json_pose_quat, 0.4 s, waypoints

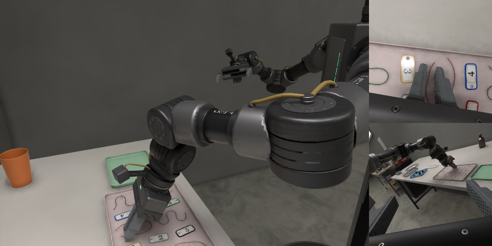R 458 -88 248, -2 100 -7, 97 0 -23, 110. L 570 546 22, 41 28 -87, 57 -82 0, 14. Camera 302 928 441, 31 -88 -35, -94 -33 -2
{"right": {"position": [0.458, -0.088, 0.248], "rotation": [0.538, -0.570, -0.459, -0.418], "gripper": 0.110}, "left": {"position": [0.570, 0.546, 0.022], "rotation": [0.076, -0.922, -0.290, -0.246], "gripper": 0.014}}

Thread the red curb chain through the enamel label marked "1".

{"left": {"position": [0.571, 0.546, 0.019], "rotation": [0.076, -0.921, -0.290, -0.248]}}
